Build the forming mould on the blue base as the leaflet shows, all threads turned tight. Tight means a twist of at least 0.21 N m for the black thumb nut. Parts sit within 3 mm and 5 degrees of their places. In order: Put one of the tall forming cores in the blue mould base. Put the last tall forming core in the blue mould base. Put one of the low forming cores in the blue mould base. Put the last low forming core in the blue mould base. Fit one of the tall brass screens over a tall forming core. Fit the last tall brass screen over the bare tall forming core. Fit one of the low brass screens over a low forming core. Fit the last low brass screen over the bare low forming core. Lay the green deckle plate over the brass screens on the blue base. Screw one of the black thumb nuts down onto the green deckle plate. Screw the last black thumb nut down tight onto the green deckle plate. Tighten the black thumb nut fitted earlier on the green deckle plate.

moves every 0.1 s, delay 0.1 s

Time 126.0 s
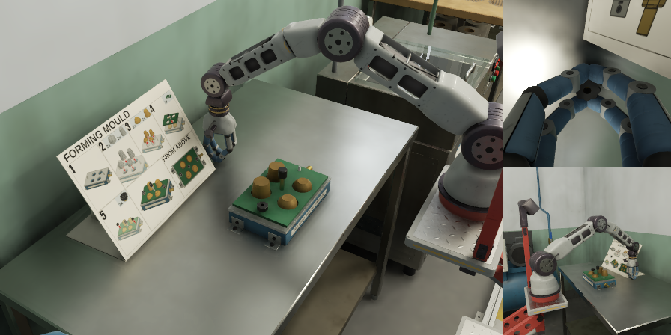C536 R477738588500600500404500528000t520498646i518506646m482505646r482495647e555629559

R519468492500476500500
R525470491500460500500
R528474489500449499500
R530477487501446499500
R531481483501445499500
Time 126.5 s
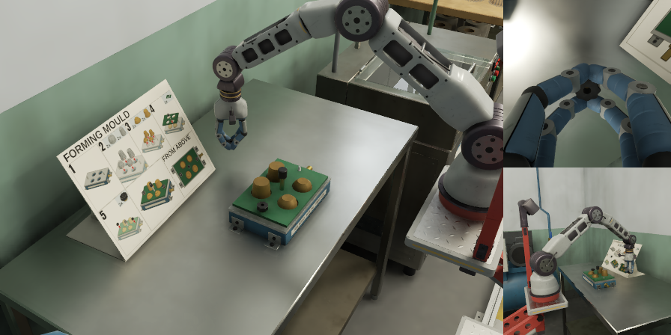C536 R488723583500600500405500469000t520498645i518506646m482505646r482495647e566610555

R532483481500445499500
R532486479500445499500
R531488478500445499500
R531490476500445499500
R531491476500445499500
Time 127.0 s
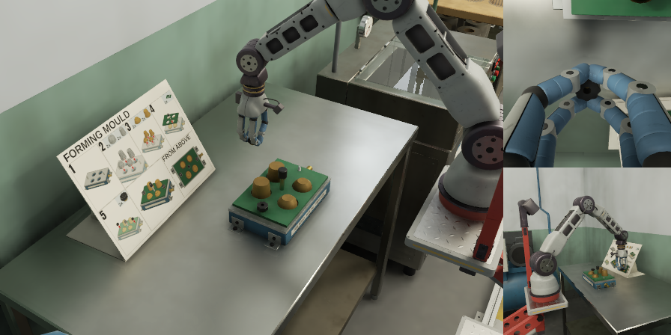C536 R503716575500600500461500408000t520498645i518506646m482505646r482495647e576599549

R531492475500445500500
R530493474500444500500
R530494474500445499500
R530496474501445499500
R530499474500453500500
